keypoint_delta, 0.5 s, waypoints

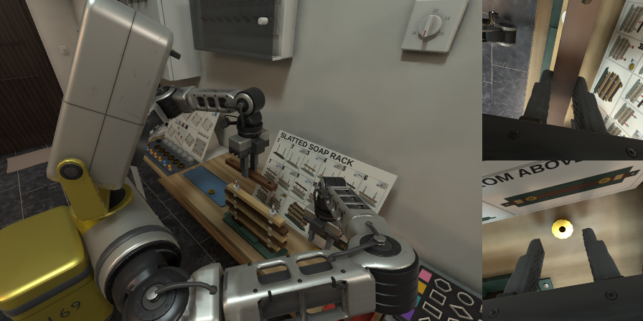R 227 590 480, -1 100 0, 66 1 -75, 44. L 19 391 579, 0 100 -1, 75 1 66, 23. Base. Camera 1425, -1 52 85, 100 1 0

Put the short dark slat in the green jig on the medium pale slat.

R500500500500500500500500500 L512537480498500495506500503 B500500500
